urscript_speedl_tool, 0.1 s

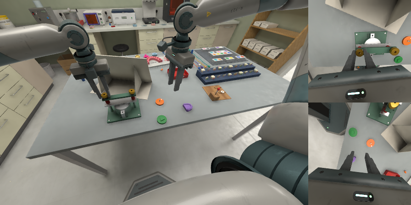R 96 319 404, 0 100 0, -42 0 91, 44. L -249 355 374, 0 100 0, 94 0 34, 31. Camera 503, 0 74 67, 100 0 0

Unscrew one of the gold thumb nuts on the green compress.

speedl(in_tool([0.000, 0.000, 0.000, 0.00, 0.00, 0.00]), a=5) # right
rq_move(168) # right
speedl(in_tool([-0.001, 0.004, 0.000, 0.02, -0.03, -2.12]), a=5) # left
rq_move(211) # left
